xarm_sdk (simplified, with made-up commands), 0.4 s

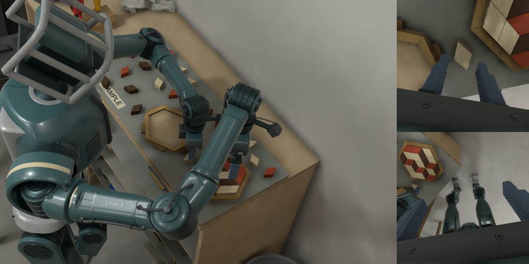R 476 -69 396, 0 0 -100, 0 -100 0, 110. L 388 189 69, 0 1 -100, 11 -99 -1, 40. Base. Camera 319 -927 1527, 5 63 -77, 100 3 8
right.set_servo_cartesian([476.2, -69.4, 396.2, 180.0, 0.0, 0.0])
right.set_gripper_position(850)
left.set_servo_cartesian([388.1, 188.8, 68.7, -179.6, 0.2, 6.1])
left.set_gripper_position(312)
base.move(0.0, 0.0, 0.0)

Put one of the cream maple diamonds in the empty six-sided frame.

left.set_servo_cartesian([388.8, 189.2, 53.2, -179.7, 0.2, 5.6])
base.move(-0.1, -0.1, 0.0)
